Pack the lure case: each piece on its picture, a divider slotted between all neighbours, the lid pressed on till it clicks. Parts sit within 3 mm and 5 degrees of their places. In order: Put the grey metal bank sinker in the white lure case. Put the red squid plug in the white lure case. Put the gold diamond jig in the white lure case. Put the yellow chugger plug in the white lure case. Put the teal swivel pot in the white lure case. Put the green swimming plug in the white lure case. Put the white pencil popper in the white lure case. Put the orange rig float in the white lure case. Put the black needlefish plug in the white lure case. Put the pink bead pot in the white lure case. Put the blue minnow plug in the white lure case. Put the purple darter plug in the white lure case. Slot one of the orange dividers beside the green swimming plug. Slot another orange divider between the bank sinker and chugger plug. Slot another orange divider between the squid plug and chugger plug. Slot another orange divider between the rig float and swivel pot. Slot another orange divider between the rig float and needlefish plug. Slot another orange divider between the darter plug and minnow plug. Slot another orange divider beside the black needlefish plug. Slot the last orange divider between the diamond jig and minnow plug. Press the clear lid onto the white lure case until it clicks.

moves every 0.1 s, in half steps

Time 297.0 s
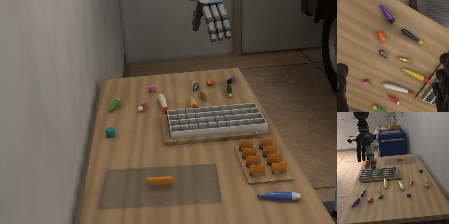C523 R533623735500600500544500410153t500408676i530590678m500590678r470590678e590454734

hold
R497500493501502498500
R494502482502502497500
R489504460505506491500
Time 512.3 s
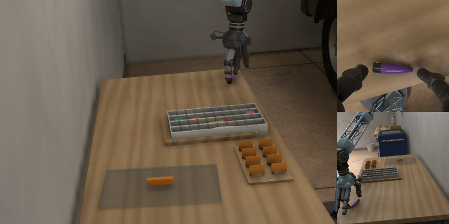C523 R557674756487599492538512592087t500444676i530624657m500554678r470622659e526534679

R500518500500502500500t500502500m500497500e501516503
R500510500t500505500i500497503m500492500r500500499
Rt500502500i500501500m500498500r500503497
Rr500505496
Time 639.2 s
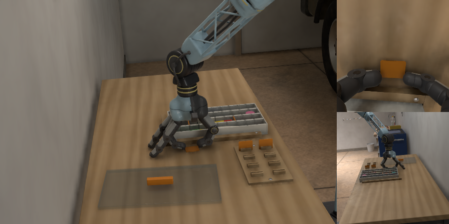C523 R508682610501600500400501491033t500470658i530619662m500526660r470619662e578537558

Ri500498501r500492506
R502496501
R502488501
R500466500i500494504r500494504
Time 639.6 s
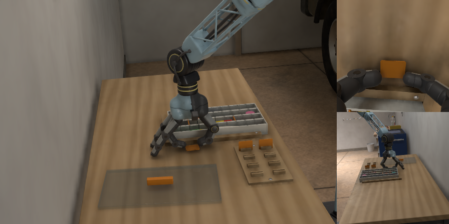C523 R508680610501600500400501491033t500470658i530617663m500526660r470613666e578536558

R499448502i500494505
R499444502
R502456501
R500474500
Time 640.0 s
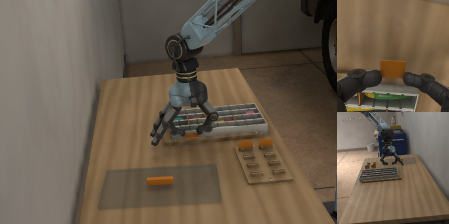C523 R508670610501600500400501491033t500470658i530611668m500526660r470611668e580528557

Ri500501499
hold
hold
R498490511503500499500i500499500e505504496
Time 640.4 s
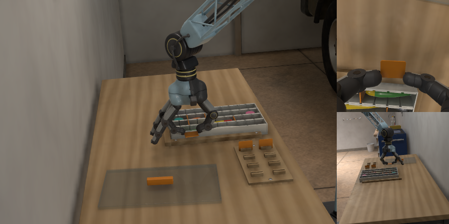C523 R508669610501600501400501491033t500470658i530612667m500526660r470611668e580527557

R495480527509500501500
R491464553518500502500
R486456576524500503500
R482458597531502503500
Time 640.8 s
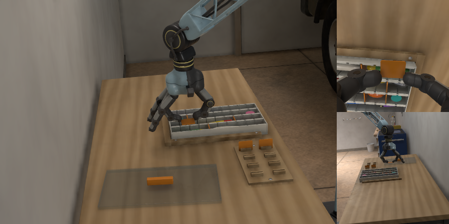C523 R505662623500599513400501491033t500470658i530611667m500526660r470611668e582528556

R481472611536502503500
R480488617538502502500e511574493
R479498618540502504500
R481512619541502502500
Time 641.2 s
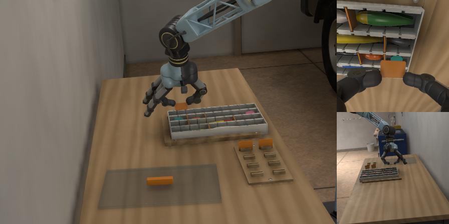C523 R501659647499592539400501494033t500470658i530611667m500526660r470611668e583540555

R481520619540500504500
R482534613538500502500
R483540600533500504500
R488538573524500503500
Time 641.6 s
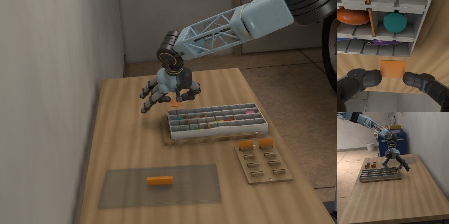C523 R498666669498580560400502495033t500470658i530611667m500526660r470611668e582563560

R492526547517500503500
R496512521
hold
hold
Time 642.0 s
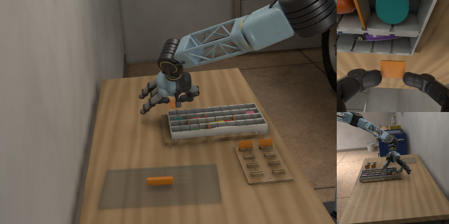C523 R497668673497577564400501495033t500470658i530611667m500526660r470611668e583571562

R502502501
hold
hold
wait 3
R501510498
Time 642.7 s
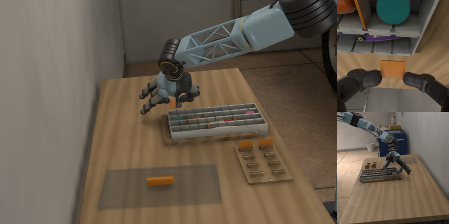C523 R497668674497577564400501495033t500470658i530611667m500526660r470611668e583571562

R503520499
R502522497
R500514493
R500506488e501496498
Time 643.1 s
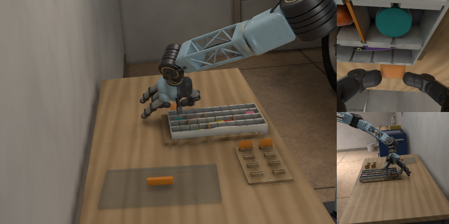C523 R497672672497577564400501495033t500470658i530611667m500526660r470611668e584573563

R501500487e498482496
R501496487496500500500e488470497
R501496487489500498500
R502496489476500497500
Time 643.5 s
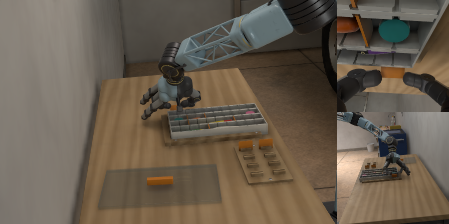C523 R498672670498580560400501495033t500470658i530611667m500526660r470611668e582568562

R501494491464500497500
R499494497457502497500
R499496497453502497500
R501494498450500497500
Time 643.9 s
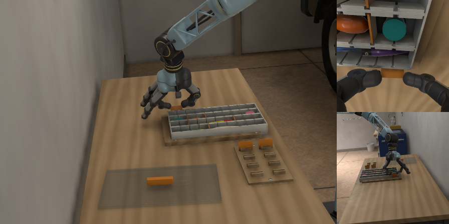C523 R498671668500594534400502494033t500470658i530611667m500526660r470611668e565546570

R500494500450500497500
R499496502450502497500
R499498502448502496500
R500500500448500496500
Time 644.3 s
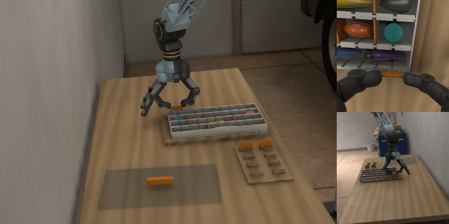C523 R498671667501600499400501494033t500470658i530611667m500526660r470611668e547529589

R501500503453500497500
R500498504466500498500
R501494510482500498500e473484556
R502486508e486478534
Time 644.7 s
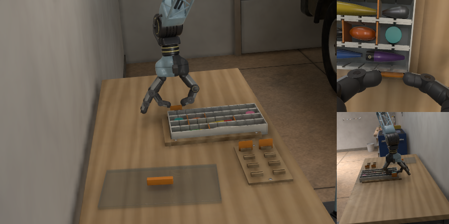C523 R498670668502598480400501493033t500470658i530611667m500526660r470611668e537524607

R501478510498502499500e495476516
R501472510e501480503
R500468504
R501478503
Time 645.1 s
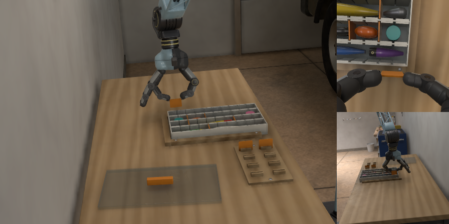C523 R498664669502598479400501494033t500470658i530611667m500526660r470611668e537519608

hold
R500500500
hold
hold
hold
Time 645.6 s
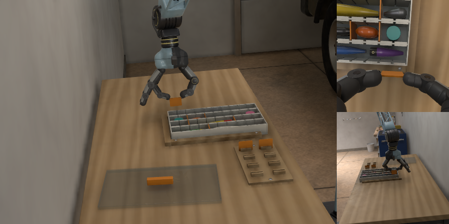C523 R498664669503598479400501494033t500470658i530611667m500526660r470611668e537518608

R506496499500510500500
R509490496500526500500
R519484493500550500500
R528480489500574500500
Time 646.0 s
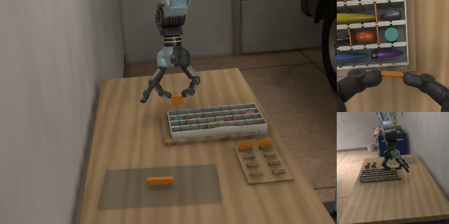C523 R499662669499598479401501512033t500470658i530611667m500526660r470611668e538515607

R534482486502592501500e520454479
R538488484502600501500e524458472
R539498482502602501500e524462472
R538506484502602501500e522466476
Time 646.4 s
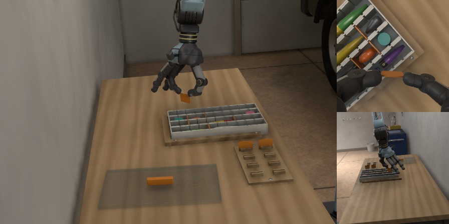C523 R507660666485598486432501573033t500470658i530611667m500526660r470611668e542506603

R536512484502596501500e519472481
R532514487500586500500e504456517
R522512488500562500500e492448544
R512508496500538500500e488456549
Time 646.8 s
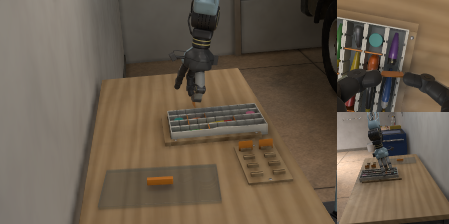C523 R513662663479598497486500599033t500470658i530611667m500526660r470611668e544497605

R507504497501518498500e494476529
hold
hold
hold
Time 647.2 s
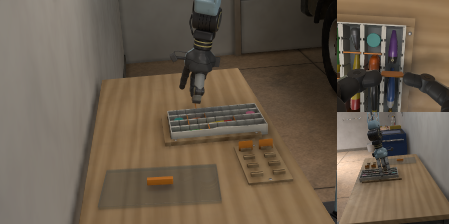C523 R513663662479598499494500600033t500470658i530611667m500526660r470611668e543494609

hold
hold
R500506500500500504500e499510494
R500512500499500509500e497518493
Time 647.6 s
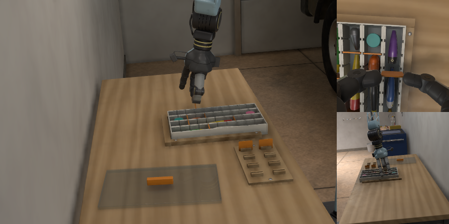C523 R513663663479598499494500600033t500470658i530611667m500526660r470611668e543495608

R500514500500500512500e497524489
R499512502500500512500e497522489
R499508502e498516496
Re499508497
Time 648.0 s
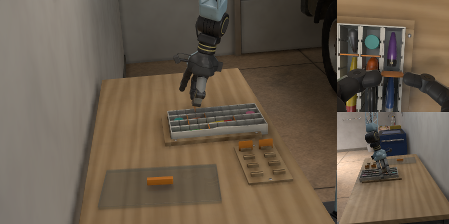C523 R513666663472596499494500600033t500470658i530611667m500526660r470611668e542499607

hold
hold
hold
hold
hold
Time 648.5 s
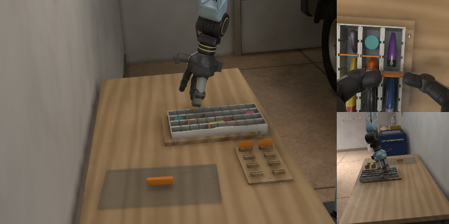C523 R513666663472596499494500600033t500470658i530611667m500526660r470611668e542499607

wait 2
R498502499
R501504498497500501500
R501510498
R502514501
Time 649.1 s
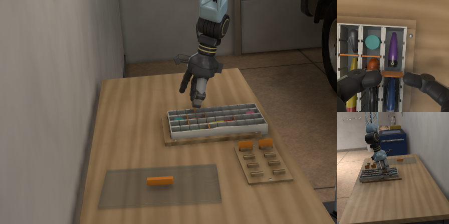C523 R513667662472596497494501600033t500470658i530611667m500526660r470611668e542500607

R499518502
R500520500
R500518500
R500512500
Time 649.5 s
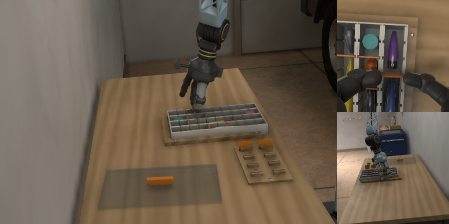C523 R513671663472596497494501600033t500470658i530611667m500527660r470611668e540504607

R500506500
hold
hold
hold
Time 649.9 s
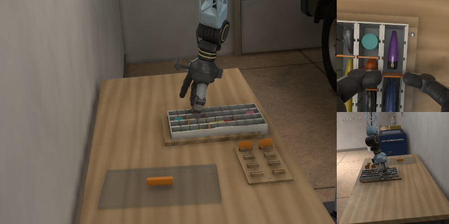C523 R513671662472596497494501600033t500470658i530611667m500527660r470611668e540504607

Rt500501500m500498500
R500502500t500500499m500499500
Rt500499500m500501500
hold
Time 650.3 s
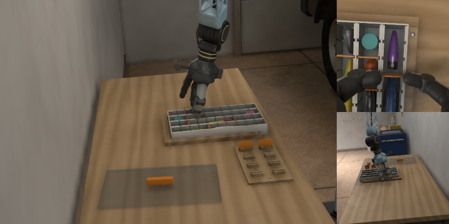C523 R513672662472596497494501600034t500470657i530611667m500527660r470611668e540505607

Rt500498500m500502500
R502496501t500495500i500507495m500505500r500507495
R502488501t500495500i500510493m500506500r500510493e505490496
R500476500i500510493r500511492e508478495
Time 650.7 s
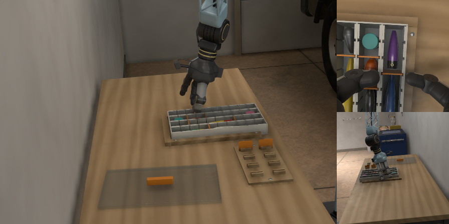C523 R513670663472596497494501600043t500466657i530618662m500532660r470618662e540504607

R500460500i500508494r500508494e510458504
R498448499e509436524
R499454502i500502498r500502498e505436538
R499468502i500501499r500501499e502450534
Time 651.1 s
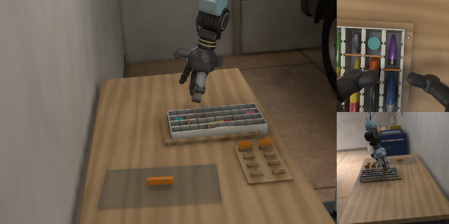C523 R513661663471596498494501600045t500465657i530623658m500533660r470623658e542493611

R500484500e501474522
Ri500503497r500503497
hold
hold
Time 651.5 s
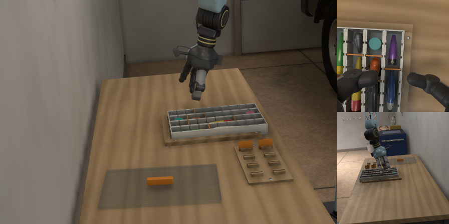C523 R513660663472596497494501600046t500465657i530622659m500533660r470622659e542490613

Rt500499501
Rt500493508m500507507
Rt500477518m500524516
Rt500459519m500544518
Rt500453511m500547510
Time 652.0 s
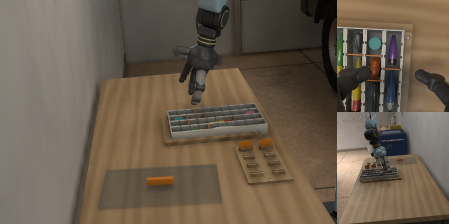C523 R513660663472596497494501600091t500444674i530622659m500558676r470622659e542490613

Rt500468503
Rt500480498m500515499
Rm500504499
hold
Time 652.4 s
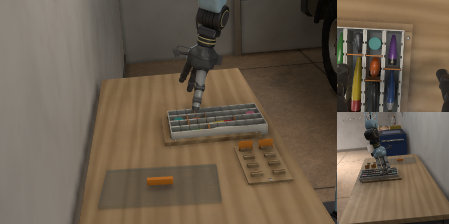C523 R513660663472596497494501600153t500409677i530622659m500591678r470622659e542490613

R501500498t500500499i500502498m500498500r500502498
R504500493501492498500t500504499m500495500
R511498486501480498500t500508499m500492500
R520498475502462497500t500509500i500503497m500490500r500503497e508504479
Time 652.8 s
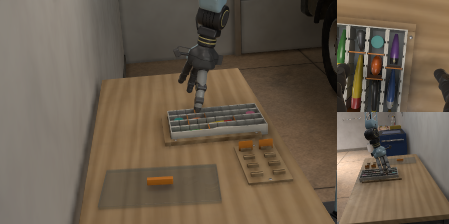C523 R514660661473596496488500599149t500413676i530621660m500585679r470621660e543490612

R530498462503444495500t500510500m500490500e513508463
R538498450503432495500t500509500m500490500e519510453
R541496445505426496500t500508499m500490499e524510449
R541496445505422496500t500506499m500489499e528510442
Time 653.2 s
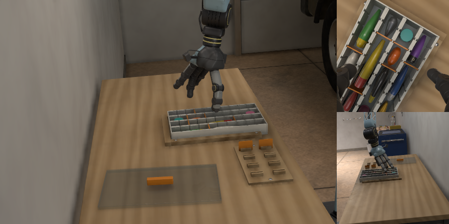C523 R521659652479597488445499584125t500424676i530621661m500572678r470621661e547492603

R539496444506422494500t500506500m500489500e532510440
R542500444508422495500t500507500m500490500e536510438
R542500444508424498500t500508500m500489500e542510436
R542498444507424500500t500509500m500489500e547512431
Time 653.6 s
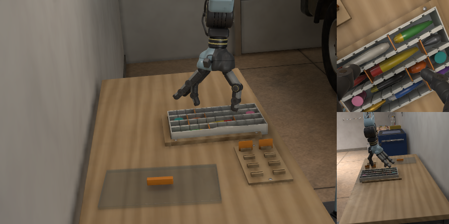C523 R530659640490598485409497541105t500431676i530621661m500559678r470621661e554494590

R542498444507422500500t500509500m500488500e553512429
R540498442506422501500t500509500m500488500e557512430
R542498444506424501500t500509500m500488500e564512431
R542498444505424503500t500509500m500489500e565510432
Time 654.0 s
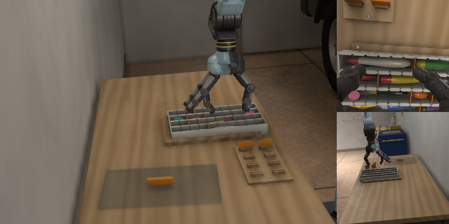C523 R539658628497599486401495486081t500441676i530621661m500544678r470621661e566496575

R542498444507422504500t500509500m500489500e572510432
R542498444506422506500t500509500m500488500e580512432
R543500445504422505500t500510500m500488500e583514434
R542498444503424507500t500511500m500488500e584514439
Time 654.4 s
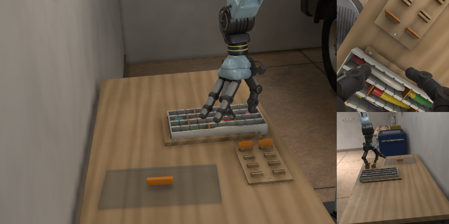C523 R548658617501599489424493435057t500451676i530621661m500531678r470621661e583499561

R542498444503422507500t500512500m500489500e586512445
R542498444500422507500t500512500m500489500e589514447
R543498445500424507500t500512500m500495500e590514452
R540498450500428507500t500512500m500496500e586514459
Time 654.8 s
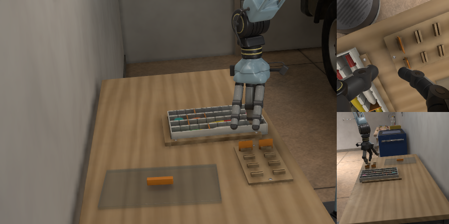C523 R556657605501600491471491405032t500464676i530621661m500519678r470621661e601501550

R535498454499436506500t500513500m500498500e578514466
R525500466498452503500t500513500e558512475
R515500479499470502500t500502499m500497499
R505500491499486502500t500502499i500501499m500495499r500501499
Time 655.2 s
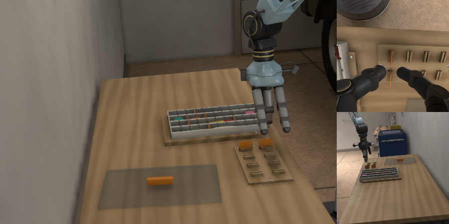C523 R562657597501600491507491401017t500476676i530621661m500517678r470621661e614504545

Rt500503500i500504496m500499500r500504496
Rt500505500m500501500
hold
Rt500501499i500504496m500499499r500504496
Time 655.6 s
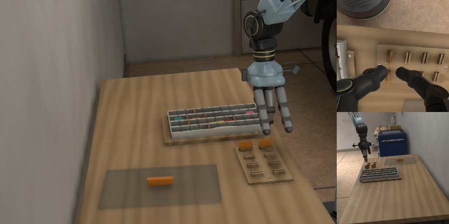C523 R562657597501600490509490401013t500479676i530620661m500516678r470620661e614504544

R500506500500502500500t500501500i500505496m500501500r500505496
R500514500500504500500t500501500m500499500
R500528500500504500500t500503499i500502498m500497499r500502498
R500538500500504500500i500498501r500498501
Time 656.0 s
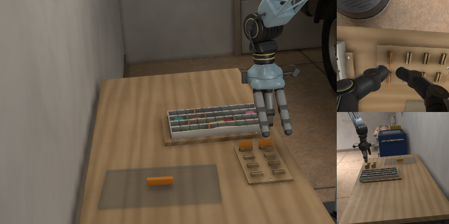C523 R562660597500600490507490401011t500480675i530622660m500515677r470622660e613506544

R500546500500504500500i500497503r500497503e489544495
R500546500t500500501i500505496m500503501r500505496e491546495
R500536500i500505496r500505496e496538495
R500524500i500506494r500506494e497526498
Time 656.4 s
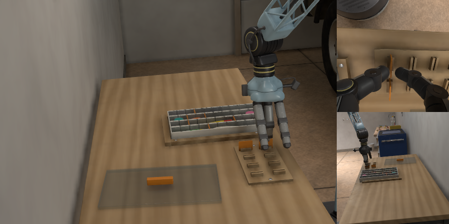C523 R562669597501600491505490401010t500482675i530621660m500515677r470621660e611515543

R500514500m500502501e498516499
R500510500i500503497r500503497e497514501
R500506500i500503497r500503497e497506501
Ri500503497r500503497e500504500
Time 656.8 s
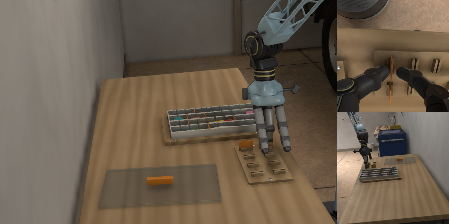C523 R562672597500600490505490401012t500481676i530621661m500516678r470621661e611517543

Ri500503497r500503497
Ri500503497r500503497
Rt500502500i500506495m500498500r500506495
R499500502500502500500t500505500m500495500
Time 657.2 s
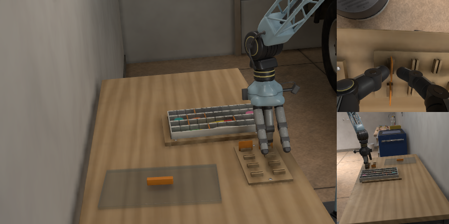C523 R562672597500600490505490401012t500482676i530619662m500516678r470619662e611517543

Rt500505500
R502502501t500505500m500495500
Rt500505500m500495500
R500504500t500505500m500495500r500501499
